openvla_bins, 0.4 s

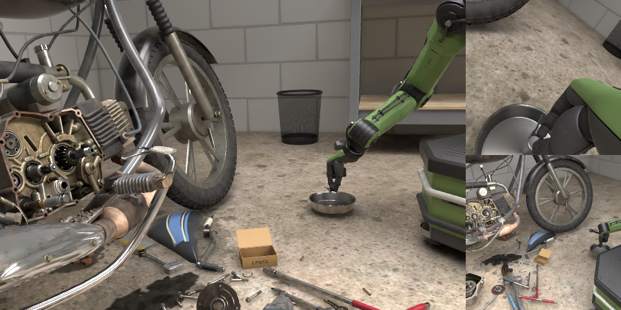R 329 104 1397, -5 98 21, -29 -22 93, 0, tips 15 40 125, 16 61 126, 7 44 67, -10 41 60. Camera 519, -4 -97 -23

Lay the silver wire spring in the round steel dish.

128 141 129 130 182 142 0 128 128 128 128 128 128 128 128 128 128 128 128
